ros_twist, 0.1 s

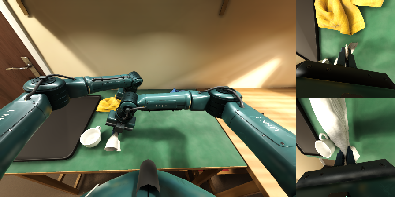R 380 153 877, -1 42 -91, 0 -91 -42, 8. L 543 154 879, 0 43 -90, -1 -90 -43, 6. Base. Head 0 40. Camera 114 0 1309, 77 0 -64, 0 -100 0

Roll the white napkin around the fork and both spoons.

right_twist: {linear: {x: -0.008, y: 0.065, z: 0.013}, angular: {x: 0.26, y: 0.00, z: -0.02}}
right_gripper: {position: 0.005}
left_twist: {linear: {x: 0.001, y: 0.061, z: 0.012}, angular: {x: 0.20, y: -0.01, z: -0.05}}
left_gripper: {position: 0.005}
cmd_vel: {linear: {x: 0.000, y: 0.000}, angular: {z: 0.00}}
head: {pan: 0.00, tilt: 0.00}
